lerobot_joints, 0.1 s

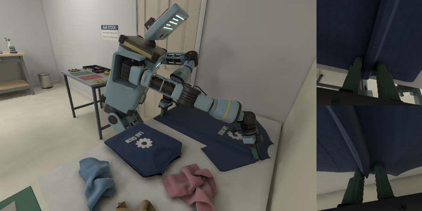R joints 100 17 -102 30 -108 51 -124, 753 -341 817, 44 -25 -86, 51 86 1, 19. L joints 121 -11 -124 115 -84 55 88, 215 -33 816, -18 11 -98, -50 -87 -1, 25. Torso joints 437. Base. Camera 342 -1012 1353, -15 89 -43, 98 19 4
{"right_j1.pos": 100.2, "right_j2.pos": 17.4, "right_j3.pos": -102.4, "right_j4.pos": 29.8, "right_j5.pos": -108.0, "right_j6.pos": 50.7, "right_j7.pos": -124.0, "right_grip.pos": 17, "left_j1.pos": 121.2, "left_j2.pos": -11.3, "left_j3.pos": -123.6, "left_j4.pos": 114.7, "left_j5.pos": -83.5, "left_j6.pos": 54.8, "left_j7.pos": 88.1, "left_grip.pos": 22, "t1.pos": 436.7, "forward.pos": 0.0, "left.pos": 0.0, "turn_left.pos": 0.0}

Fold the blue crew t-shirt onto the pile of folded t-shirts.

{"right_j1.pos": 99.7, "right_j2.pos": 16.5, "right_j3.pos": -102.0, "right_j4.pos": 27.8, "right_j5.pos": -107.3, "right_j6.pos": 50.5, "right_j7.pos": -125.5, "right_grip.pos": 15, "left_j1.pos": 121.0, "left_j2.pos": -11.7, "left_j3.pos": -123.8, "left_j4.pos": 114.3, "left_j5.pos": -83.3, "left_j6.pos": 55.1, "left_j7.pos": 88.0, "left_grip.pos": 15, "t1.pos": 436.3, "forward.pos": -0.2, "left.pos": -0.1, "turn_left.pos": 0.0}
